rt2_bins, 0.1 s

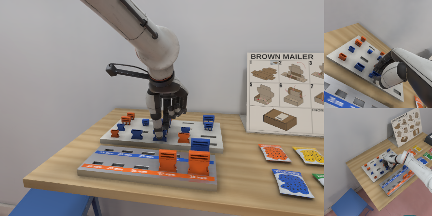R 640 -269 49, 3 -1 -100, 99 -12 3, 10, tips 22 50 177, 34 81 178, 9 82 178, -14 57 93, -31 56 84. Base. Camera 3 -318 318, 95 7 -30, 7 -100 -1

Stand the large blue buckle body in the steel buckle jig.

0 128 128 128 128 128 128 255 128 124 128 128 131 128 128 130 128 128 128 128 128 128 128 128 128 128
